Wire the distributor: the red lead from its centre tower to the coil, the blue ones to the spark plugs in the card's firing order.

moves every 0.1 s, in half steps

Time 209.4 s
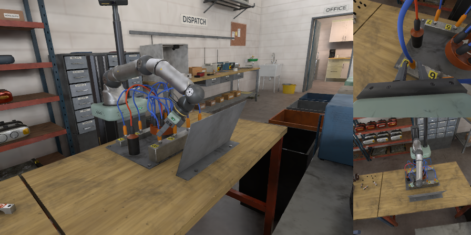C516 R482575461434574514523502597027e467505520

R530462493
R538436492499498494500
R532418493495494483500
R525404494492492474500
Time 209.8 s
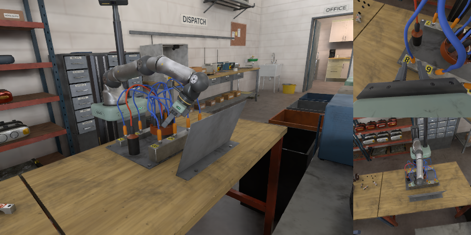C516 R489562459439578511521502598027e467502521

R521404496491490470500
R530408493495490471500
R544412493500490476500
R542440491503490484500
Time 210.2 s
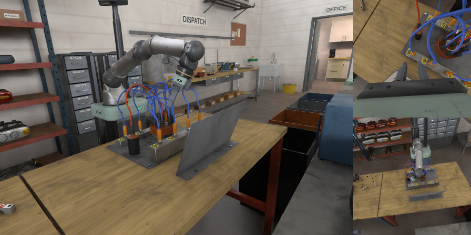C516 R496541458456590504514502599027e462487524

R521476498
R504496501
R500502500502500500500
hold
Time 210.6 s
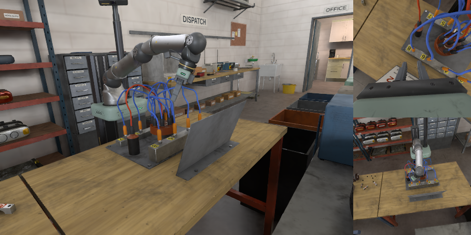C516 R499538458459591504511500599027e463490522

hold
hold
hold
hold
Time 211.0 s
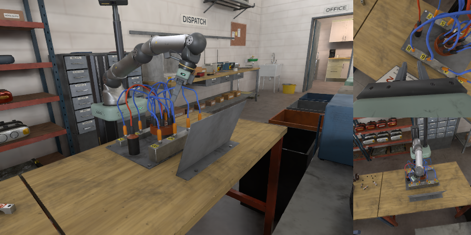C516 R499538457459591504511500599027e463490522

hold
hold
hold
hold
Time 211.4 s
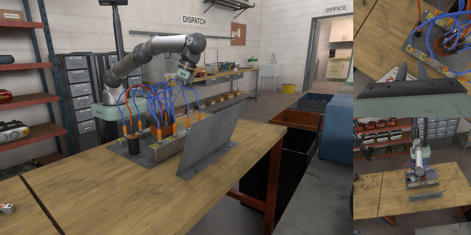C516 R499538457459591504511500599027e463490522

done
